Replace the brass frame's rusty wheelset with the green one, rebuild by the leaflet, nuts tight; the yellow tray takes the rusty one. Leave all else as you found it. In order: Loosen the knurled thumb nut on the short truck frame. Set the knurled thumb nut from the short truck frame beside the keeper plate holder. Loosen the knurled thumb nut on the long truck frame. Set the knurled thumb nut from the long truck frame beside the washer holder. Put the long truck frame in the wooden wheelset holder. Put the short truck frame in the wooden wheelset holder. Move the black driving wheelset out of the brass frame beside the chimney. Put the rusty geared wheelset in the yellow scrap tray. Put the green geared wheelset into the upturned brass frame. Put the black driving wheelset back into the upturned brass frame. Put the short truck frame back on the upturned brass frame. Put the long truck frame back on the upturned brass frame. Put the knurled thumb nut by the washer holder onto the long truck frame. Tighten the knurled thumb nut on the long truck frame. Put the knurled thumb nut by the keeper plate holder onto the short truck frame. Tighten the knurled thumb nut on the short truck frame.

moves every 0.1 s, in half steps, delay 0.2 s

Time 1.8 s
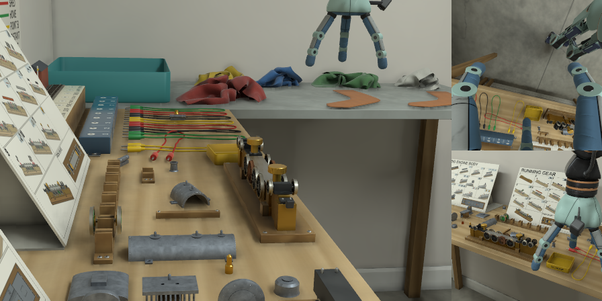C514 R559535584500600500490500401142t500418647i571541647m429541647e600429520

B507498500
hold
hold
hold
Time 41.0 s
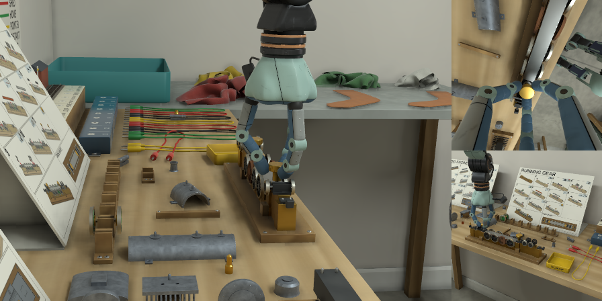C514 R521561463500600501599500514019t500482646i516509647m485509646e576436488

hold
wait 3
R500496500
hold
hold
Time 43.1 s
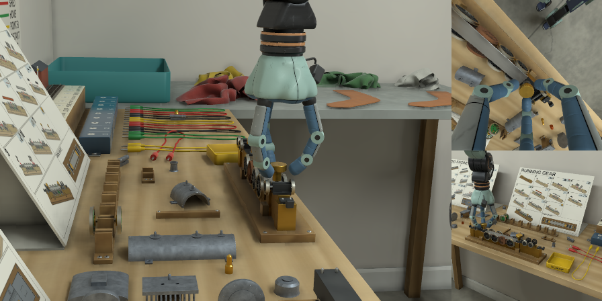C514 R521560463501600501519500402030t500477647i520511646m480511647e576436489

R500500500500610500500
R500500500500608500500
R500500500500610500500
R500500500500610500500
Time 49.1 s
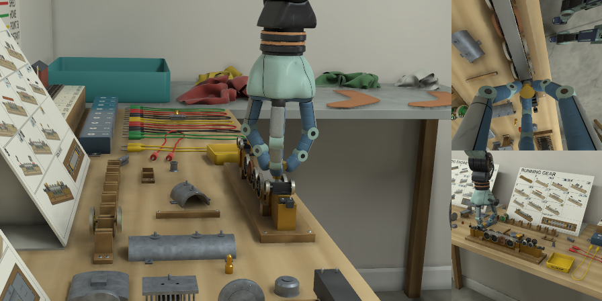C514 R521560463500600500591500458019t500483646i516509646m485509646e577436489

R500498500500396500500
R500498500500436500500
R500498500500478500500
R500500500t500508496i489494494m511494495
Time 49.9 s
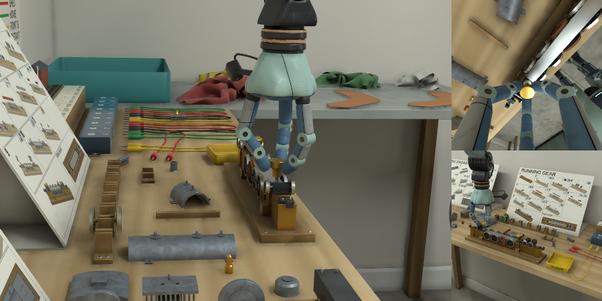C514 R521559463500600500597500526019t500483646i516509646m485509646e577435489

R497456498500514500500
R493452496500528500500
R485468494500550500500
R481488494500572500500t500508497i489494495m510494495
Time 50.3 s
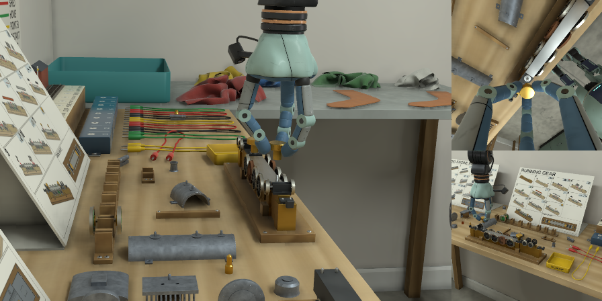C514 R520551463500600500599500515019t500483646i516509646m485509646e581433491

R477500492500584500500t500509496i488493494m512493494
R475502491500588500500t500510495i486493493m513493493
R476500494500588500500
R476500494500588500500
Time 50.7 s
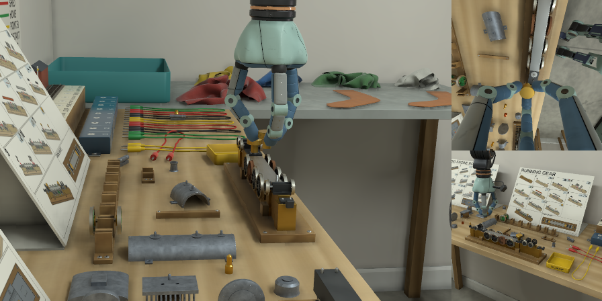C514 R515549461500600501591500457019t500483646i516509646m485509646e579434489

R477500492500588500500
R477500492500588500500
R477500492500586500500
R476500494500586500500
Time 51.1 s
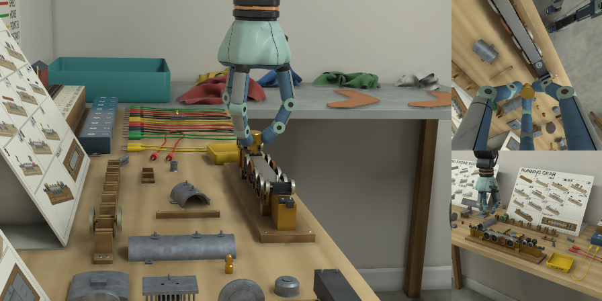C514 R510549459500600501544501410019t500483646i516510646m485509646e575437488

R476502494500586500500
R479508493499580502500
R485536494499556502500
R492568498500532500500
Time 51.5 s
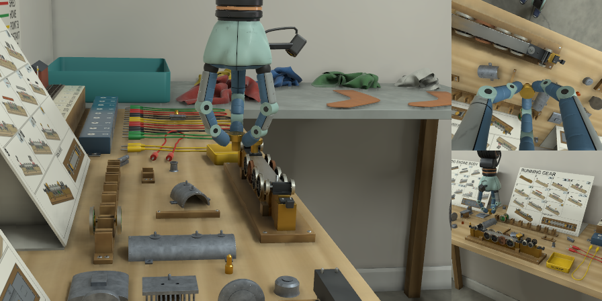C514 R505550458500600500482501402019t500483646i516510646m485509646e571439487

R496584500t500508497i489493495m511494495
R498584499t500509496i488492494m513493494
R500566500i487492493m513493493
R502548501
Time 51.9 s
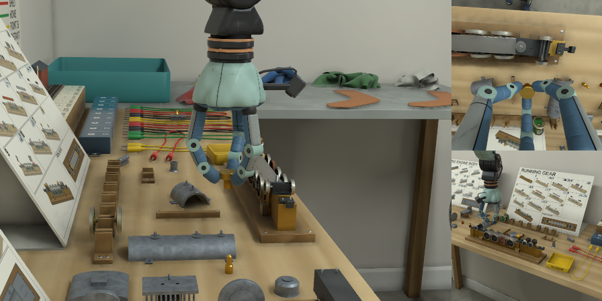C514 R504567457501600501468501405019t500483646i516509646m485509646e563446483

R502534501
R500524500t500507497i490495495m509496496
R500510500
hold
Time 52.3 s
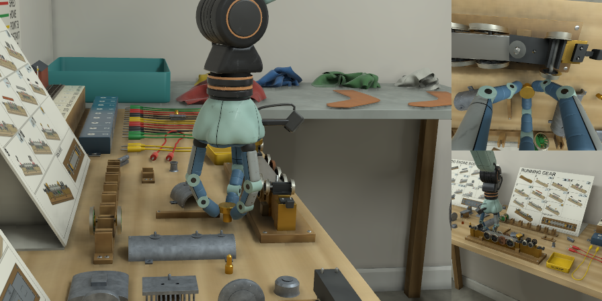C514 R504575458501600500468501405019t500483646i516509646m485509646e559450482

Rm509495496
R500500500500502500500
hold
hold
Rt500505498i493496497m507496497
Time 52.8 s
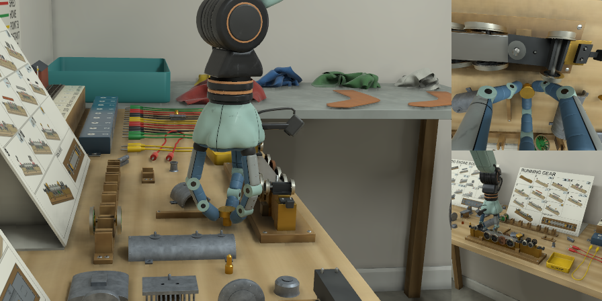C514 R504576458501600500468501405019t500483646i516509646m485509647e559450482

Rt500502499i498499499m503499499
Rt500499500i501501500m499501500
Rt500497500i503502500m497502500
Rt500495500i504502500m496502500
Rt500492500i507504500m493504500
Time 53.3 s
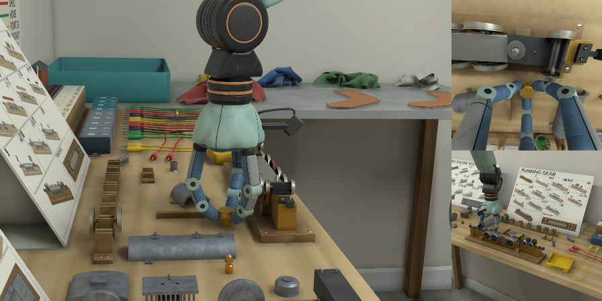C514 R504576458501600500468501405023t500481646i518511646m483510647e559450482

Ri504502500m495503500
Rt500496500
hold
hold
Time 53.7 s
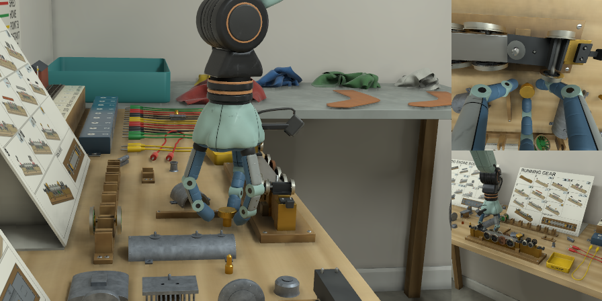C514 R504576458501600500468501405036t500474646i523513646m477513647e559450482

R500484500
R500466500
R500442500
R500422500
R503412506500508500500
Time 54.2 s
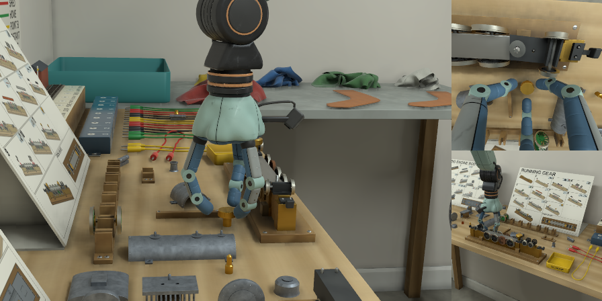C514 R504571458501600500468501405036t500474646i523513646m477513647e562447483

R505412519500518500500
R509440542500542500500
R512472564501564498500
R516492578501574498500
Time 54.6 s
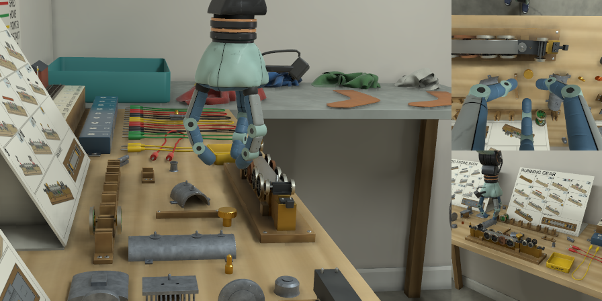C514 R505552461500600500458500409036t500474646i523513646m477513647e572439488

R517498580500578500500
R519500581500580500500
R518500583500582500500
R516500582503582499500
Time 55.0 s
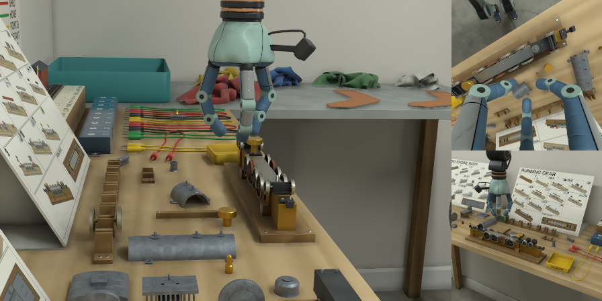C514 R509550477500600500415500447036t500474646i523513646m477513647e576435495

R518500579503578499500
R517500576500574500500
R515502568500566500500
R510506551501552498500
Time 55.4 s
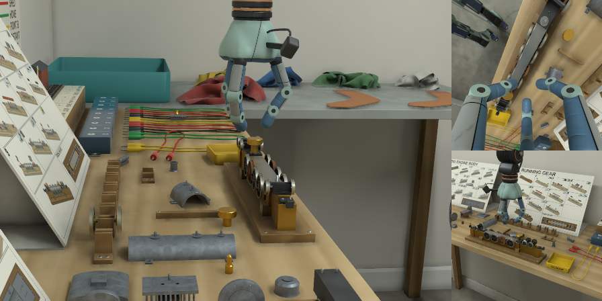C514 R513550495500600500400500505036t500474646i523513646m477513647e580433501

R508512539503540499500
R505520524502522501500
R501524510500510500500
R500514500500502500500
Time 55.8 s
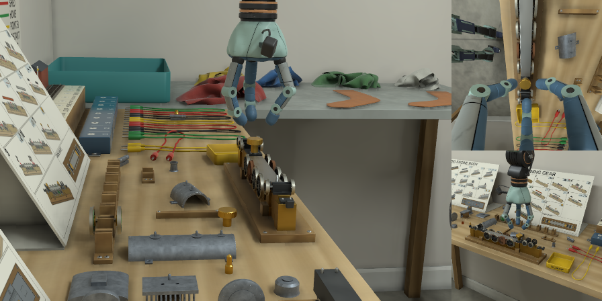C514 R515552506501600500408501540036t500474646i523513646m477513647e580433503

hold
R500500500
hold
R500502500t500501500m501499499
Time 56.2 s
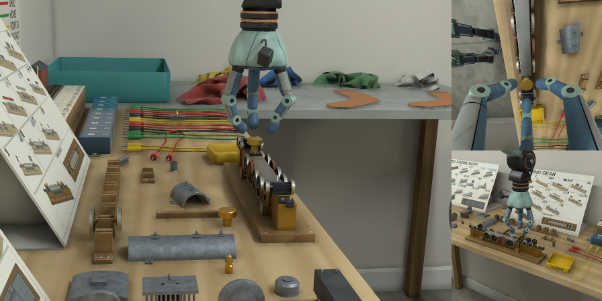C514 R515555506500600500409500542036t500474646i523513646m477513647e579433504

R500512500500504500500t500503499i496498499m506497498
R500522500500508500500t500503500i498499500m502498500
R500528500500510500500t500503499i496497499m505497499
R500526500500510500500t500501501i500500501m499500501
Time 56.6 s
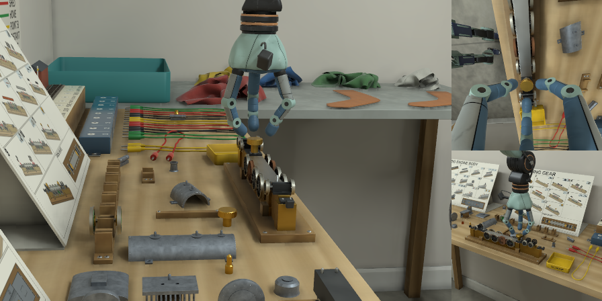C514 R515557506500600500411500545031t500476646i521512646m480511646e577434504

R502516501t500503499i496498499m504498498
R500504500502502501500t500499501i501501501m499501501
R500500500m498501501
R500500500500500500500t500499501i502501501
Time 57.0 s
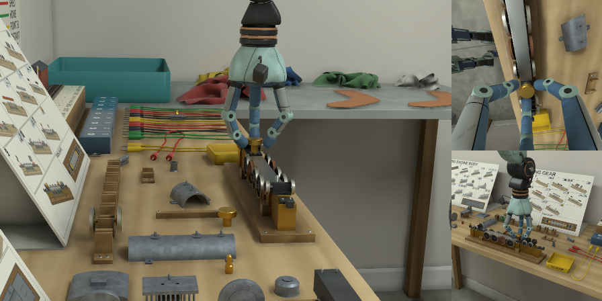C514 R515561506500600500413500549026t500478646i519511646m482510645e575436504

hold
Rt500505500i496497500m505497500
Rt500506500m505497500
R500500500500498500500i496497500m505497500
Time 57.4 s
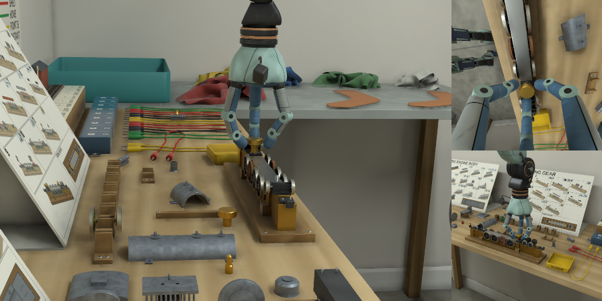C514 R515561506500600500413500549029t500478647i520512647m480511647e575436504

R500500500500496500500t500505500i495498500m501499500
R500500500500488500500t500502499i498499499m503499498
R500500500500450500500t500507497i491495496m511494495
R500500500500410500500t500512494i486491492m517491491
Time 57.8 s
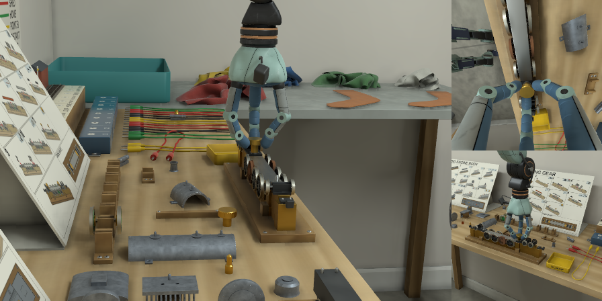C514 R515561506500600500411500545022t500482647i516510647m483510647e575436504

R499500502500392500500i486491492
R500498500500390500500t500513494i485490491m518491491
R500498500500390500500t500515492i483490489m519490489
R500498500500388500500t500516492i481489488m521489488
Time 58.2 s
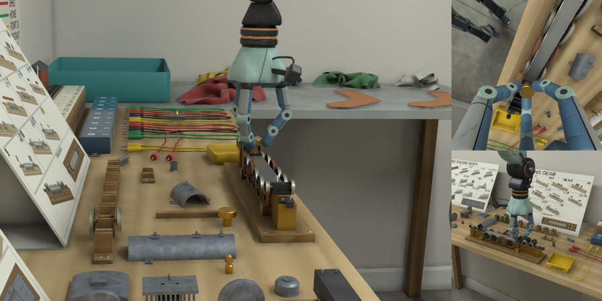C514 R515561507500600500404500472019t500483647i515509646m484509647e575436504

R498498499501386498500
R498498499501386498500
R500498500500388500500
R500498500500388500500
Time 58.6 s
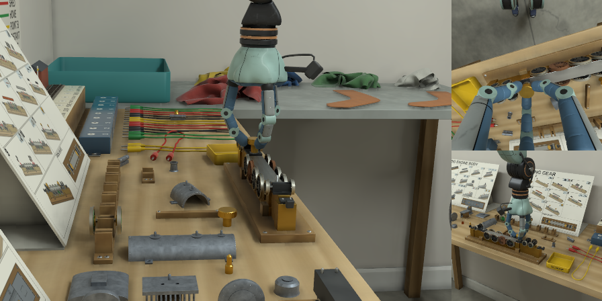C514 R515561507501600501457501410018t500483646i515508646m485509646e575436504

R501498498500388500500
R501498498500388500500
R500498500500390500500
R500498500500386500500
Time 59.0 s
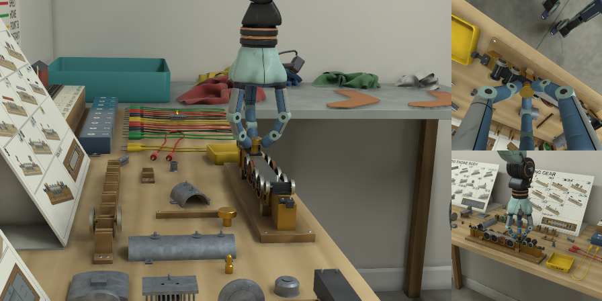C514 R515561507500600501538501408018t500483646i515508646m485509646e575436504

R501498498500388500500
R501498498501398498500
R500498500501436498500
R500498500500478500500
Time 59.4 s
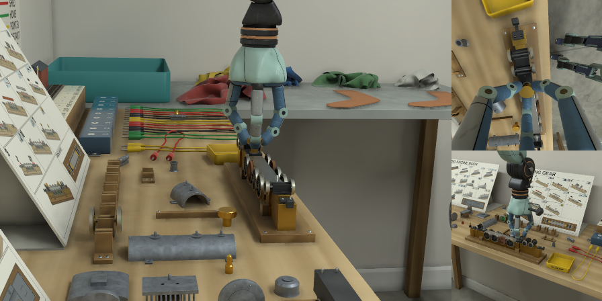C514 R515561507500600501594500466018t500483646i516508646m485509646e575436504

Rt500513493i483491490m516490490
Rt500511495i486493493m513491493
R501498498500500500500
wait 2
R501496498t500513494i484492491m516490491
Rt500512494i485492492m515491492
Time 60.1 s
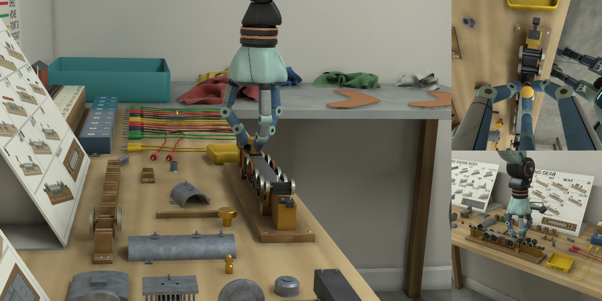C514 R515561506500600501597500475019t500483647i516508646m485508646e575436504

Rt500514493i483491490m516490490
Rt500516492i481490489m518489489
Ri480490488m519488488
Rt500508496i489495495m510494495
Rt500499500i500500501m500500501
R501496498500502500500t500498500i502501500m498501500
R501498498500506500500t500496500i504502500m496502500
R500500500500530500500t500496499i503502499m496502499
R500500500500570500500t500497500
R500500500500598500500
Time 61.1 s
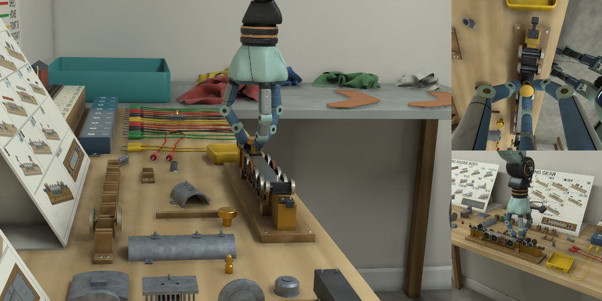C514 R515561506500600501596500470025t500479647i519509647m483510647e575435504

R500500500500610500500i500501500m499501500
R500500500500610500500i500501500
R500500500500612500500i500501500
R500500500500610500500
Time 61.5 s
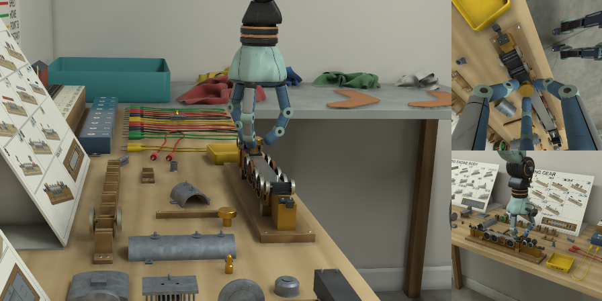C514 R515561506500600500551500414030t500476647i520511646m480511646e575435504

R500500500500608500500
R500500500500608500500
R500498500500610500500
R500498500500610500500
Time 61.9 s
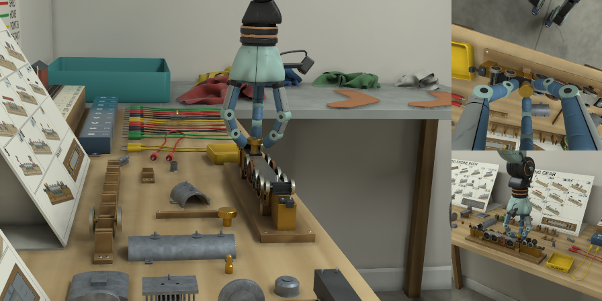C514 R515561506501600500471500404030t500476647i520511646m480512647e575435504

R500500500500608500500
R500500500500608500500
R500500500500608500500
R500500500500610500500
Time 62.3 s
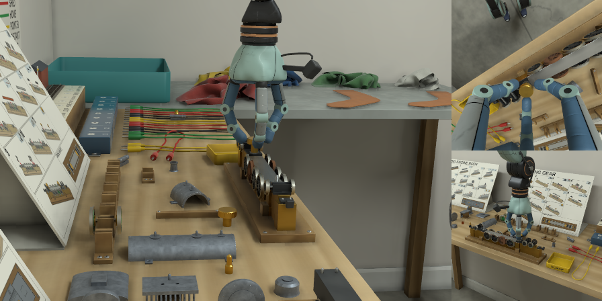C514 R515560506501600500410501457030t500476647i520511646m480512647e576435504

R500500500500612500500
R500500500502610501500
R500500500502608501500
R500500500500612500500
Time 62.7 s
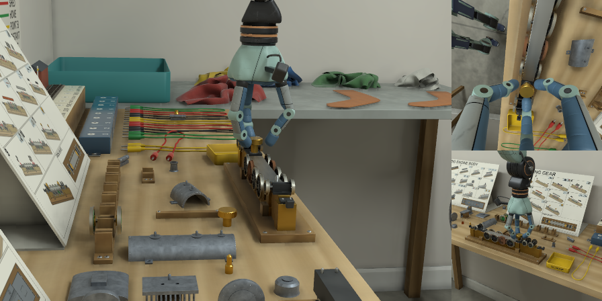C514 R515560506501600500407500537030t500476647i520511646m480512647e576435504

R500500500499610502500
R500500500500608500500
R500500500500610500500
R500500500500608500500
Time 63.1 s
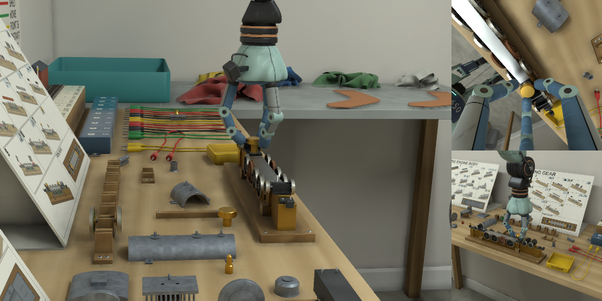C514 R515560506500600500466500594030t500476647i520511646m480512647e576435504

R500500500500610500500
R500502500502610501500
R500502500502610501500
R500500500500610500500
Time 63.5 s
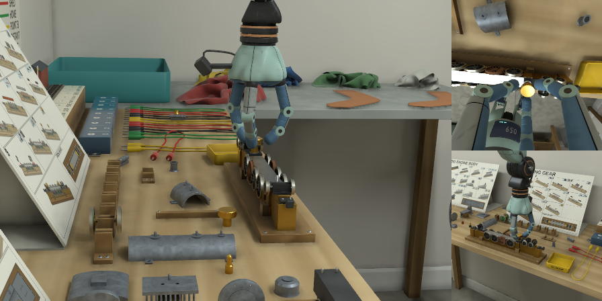C514 R515560506501600500546500589030t500476647i520511646m480512647e575435504

R500500500499612502500
R500502500500584500500
R500500500500540500500
hold
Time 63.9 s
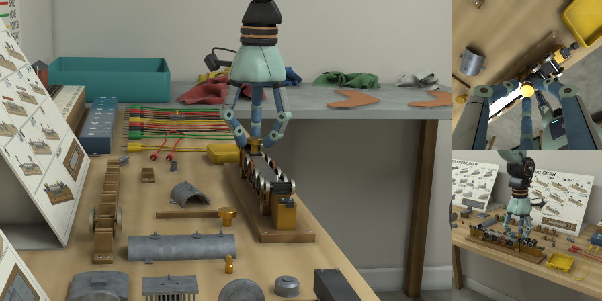C514 R515561506500600500596500528030t500476647i520511646m480512647e575435504

R500500500
hold
hold
hold
R499502502
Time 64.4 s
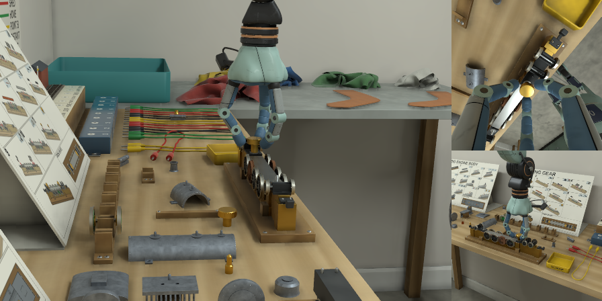C514 R515561506500600500598500518030t500476647i520511646m480512647e575435504

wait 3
Rt500506500i496498500m504498500
R500500500500498500500
R500500500500496500500t500506500i496498500m504498500
R500500500500488500500t500506500i496498500m504497500
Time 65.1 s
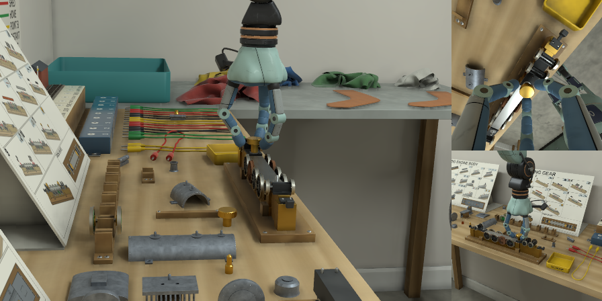C514 R515561507500600500598500519027t500479647i519511647m481511647e575436504

R500500500500452500500t500501499i499500500m504497500
R500500500500412500500t500504498i496498498m504498498
R500500500500394500500t500508496i492494495m509496495
R500500500500390500500t500512494i487491492m514493492
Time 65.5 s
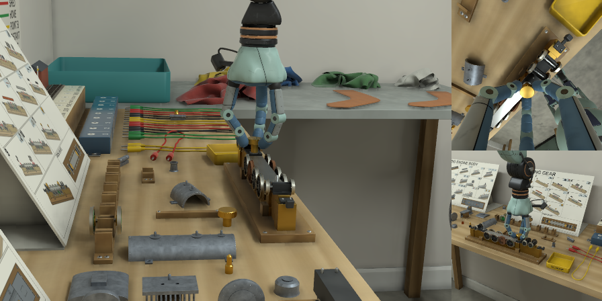C514 R515561507500600500590500544021t500482648i517510647m483509648e575436504

R500500500500392500500t500512494i487491493
R500498500500390500500m514493493
R500498500500388500500t500511495
R500498500500388500500
